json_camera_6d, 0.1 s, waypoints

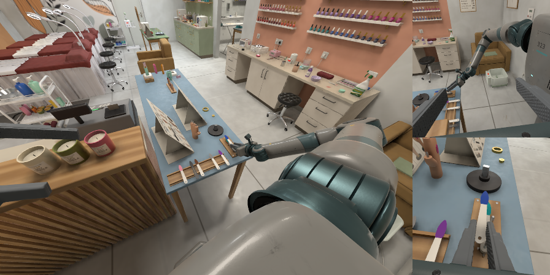R 184 51 924, -34 -10 93, 90 -30 30, 18. L -269 35 249, 89 3 45, 34 61 -72, 128. Base. Camera 780, 0 -69 -72
{"right": {"position": [0.184, 0.051, 0.924], "rotation": [-0.253, -0.948, -0.193, 0.904, -0.303, 0.301], "gripper": 0.018}, "left": {"position": [-0.269, 0.035, 0.249], "rotation": [0.300, -0.794, -0.529, 0.341, 0.607, -0.718], "gripper": 0.128}, "base": [0.000, 0.000, 0.000]}

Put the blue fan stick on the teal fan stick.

{"right": {"position": [0.197, 0.049, 0.935], "rotation": [-0.261, -0.946, -0.195, 0.903, -0.310, 0.297], "gripper": 0.012}, "left": {"position": [-0.270, 0.035, 0.249], "rotation": [0.300, -0.793, -0.530, 0.341, 0.608, -0.717], "gripper": 0.128}, "base": [0.000, 0.000, 0.000]}
